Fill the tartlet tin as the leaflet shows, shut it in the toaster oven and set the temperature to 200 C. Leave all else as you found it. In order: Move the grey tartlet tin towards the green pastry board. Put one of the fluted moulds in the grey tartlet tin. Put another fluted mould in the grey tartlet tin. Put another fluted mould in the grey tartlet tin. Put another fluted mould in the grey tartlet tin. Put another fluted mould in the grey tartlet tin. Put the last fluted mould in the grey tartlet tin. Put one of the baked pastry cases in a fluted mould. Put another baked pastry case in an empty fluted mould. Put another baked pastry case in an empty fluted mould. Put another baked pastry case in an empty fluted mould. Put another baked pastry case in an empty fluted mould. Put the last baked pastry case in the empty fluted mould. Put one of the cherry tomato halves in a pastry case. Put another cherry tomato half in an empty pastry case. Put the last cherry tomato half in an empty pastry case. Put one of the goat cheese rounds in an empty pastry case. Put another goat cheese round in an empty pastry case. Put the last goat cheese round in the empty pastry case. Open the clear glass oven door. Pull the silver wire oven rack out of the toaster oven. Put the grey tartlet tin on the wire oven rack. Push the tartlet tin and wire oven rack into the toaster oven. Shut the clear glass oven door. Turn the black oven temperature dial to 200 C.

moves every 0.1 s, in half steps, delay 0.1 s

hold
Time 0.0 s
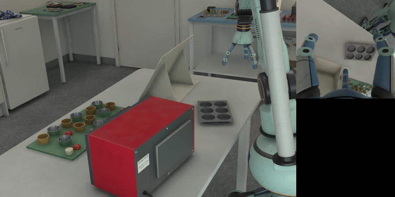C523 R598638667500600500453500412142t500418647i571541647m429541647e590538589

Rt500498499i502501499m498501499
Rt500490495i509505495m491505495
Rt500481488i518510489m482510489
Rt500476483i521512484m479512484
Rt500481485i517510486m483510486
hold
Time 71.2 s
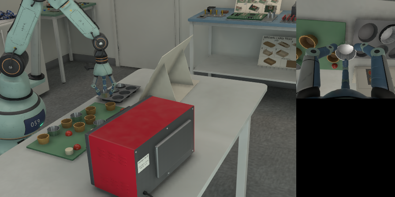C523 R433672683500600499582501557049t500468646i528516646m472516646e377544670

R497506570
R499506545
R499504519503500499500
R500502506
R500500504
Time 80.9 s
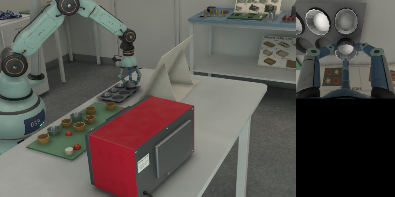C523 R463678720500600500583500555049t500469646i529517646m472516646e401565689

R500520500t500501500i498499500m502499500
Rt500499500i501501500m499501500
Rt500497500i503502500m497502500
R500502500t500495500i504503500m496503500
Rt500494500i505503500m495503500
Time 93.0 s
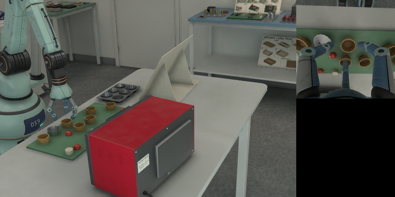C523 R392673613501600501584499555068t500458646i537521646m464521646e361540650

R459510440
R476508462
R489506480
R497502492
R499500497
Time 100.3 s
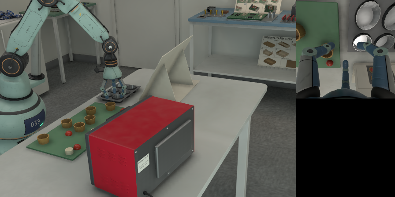C523 R444675672500600500583500555063t500460647i535520646m466519646e384549665

R487500443
R493500465
R497500481
R497500492
R499500497
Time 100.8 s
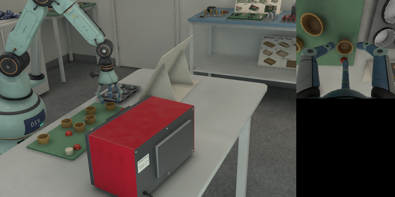C523 R441675661500600500583500555063t500460647i535520646m466519646e383548662

R501500498
hold
hold
hold
R500514500
R500526500
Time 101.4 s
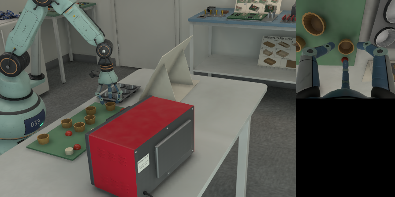C523 R441676660500600500583500555063t500460647i535520646m466519646e384549662

R500526500
R500520500
R500510500
hold
hold
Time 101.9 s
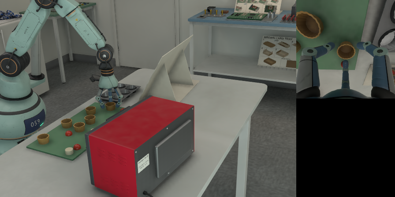C523 R441681660500600500583500555063t500460647i535520646m466519646e386551662

Rt500512500i490494500m510494500
hold
Rt500512500i490494500m510494500
Ri490495500m506497500
Rt500503499i496498499m504498499
Rt500506497i493496496m508496496
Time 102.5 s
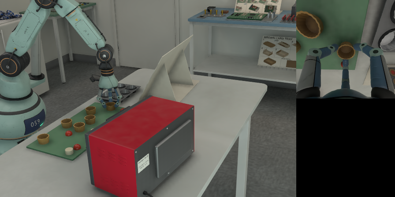C523 R441681660500600500583500555045t500471648i527516648m473515648e386551662

R500502500t500507497i492495496m509495496
hold
hold
hold
R499468502
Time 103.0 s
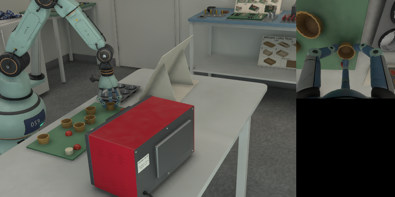C523 R441680660500600500583500555043t500471646i526515646m475514646e386551662

R500442511
R503450545
R509472579
R511486600
R511496606
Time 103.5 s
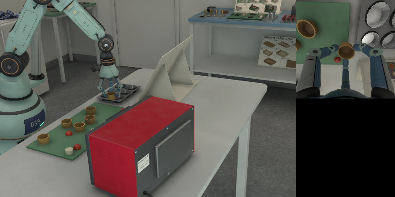C523 R443670678500600499583501555042t500472646i526515646m475514646e381547667

R510500608
R512500609
R512500609
R510502608i494495498m506497498
R510502603
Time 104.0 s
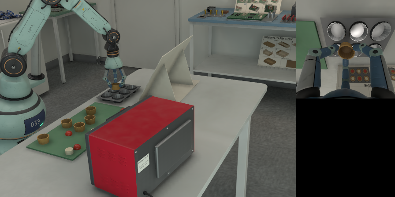C523 R445671705500600499583501555041t500472646i525515646m475514646e386550679

R511504601
R509506590
R507508574
R505506545
R504502523503500499500
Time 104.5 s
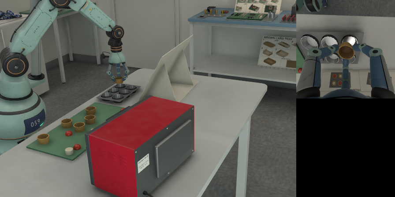C523 R448672727500600499583501555041t500472646i526514646m476514646e391555689

hold
R501500503
hold
R500500500
hold
hold
